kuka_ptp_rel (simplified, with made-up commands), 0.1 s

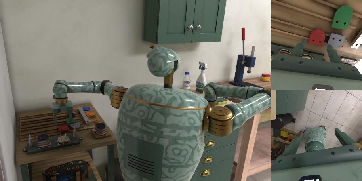R joints 114 37 -102 118 -113 98 -130, 432 -129 936, 0 0 -100, 0 -100 0, 110. L joints 90 45 91 116 -43 -124 -61, 26 602 927, -1 0 -100, 84 -54 -1, 71. Torso joints 250. Base. Camera -859 -369 1564, 83 46 -33, 49 -87 2

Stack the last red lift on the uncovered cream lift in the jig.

R: PTP_REL {A1 -0.01, A2 -0.04, A3 -0.01, A4 -0.05, A5 0.00, A6 0.00, A7 -0.02}
